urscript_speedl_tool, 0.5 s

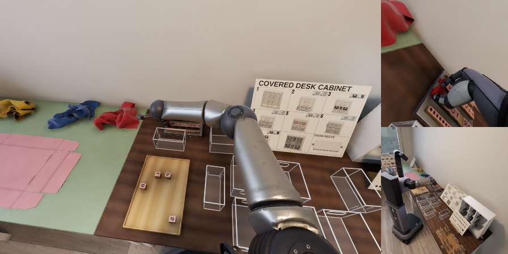R -115 566 529, 0 100 4, 11 -4 99, 9, tips 13 25 104, 14 54 105, 6 38 53, -8 36 47. Base. Head -20 49. Camera 612, 0 76 65, 100 0 0

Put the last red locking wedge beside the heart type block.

speedl(in_tool([-0.021, -0.003, 0.004, 0.00, -0.05, 0.05]), a=5)
rq_move(255)
set_thumb([0.000, 0.000, 0.000])
set_index([0.000, 0.000, 0.000])
set_middle([0.000, 0.000, 0.000])
set_ring([0.000, 0.000, 0.000])
set_base([0.000, 0.000, 0.000])
set_head([0.00, 0.00])
